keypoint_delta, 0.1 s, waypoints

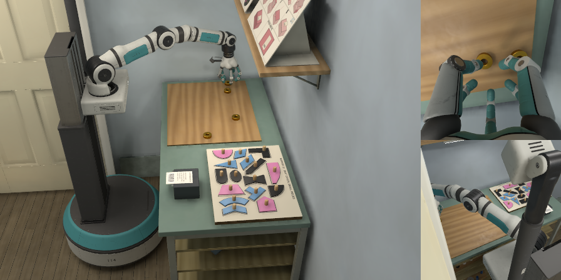R 101 1266 2275, 5 100 1, 89 -4 46, 59, tips 0 -37 147, 36 -12 147, 22 31 147, -22 31 146, -35 -11 147. Base. Camera 1353, 0 60 80, 100 1 0

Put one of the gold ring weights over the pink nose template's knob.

R499500499t500500500i500500500m500500500r500500500l500500500 B500520500
